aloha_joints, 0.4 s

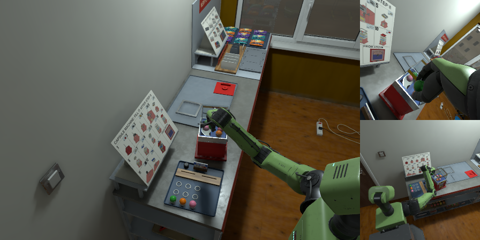R joints 39 44 101 -114 40, 519 -508 308, 0 -18 -98, 46 -87 16, 30, tips 15 24 124, 24 68 125, 6 71 125, -10 42 57. Torso joints 719. Base. Camera 335 426 1210, 26 -69 -67, -94 -34 -2
[0.689, 0.760, 1.756, -1.983, 0.706, 0.31, 0.015, 0.024, 0.124, 0.024, 0.068, 0.125, 0.006, 0.071, 0.125, -0.010, 0.042, 0.057, 0.719, 0.000, 0.000, 0.000]

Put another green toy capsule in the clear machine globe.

[0.805, 0.868, 1.526, -1.974, 0.661, 0.16, 0.015, 0.031, 0.122, 0.023, 0.065, 0.124, 0.006, 0.068, 0.124, -0.010, 0.042, 0.057, 0.719, 0.000, 0.000, 0.000]
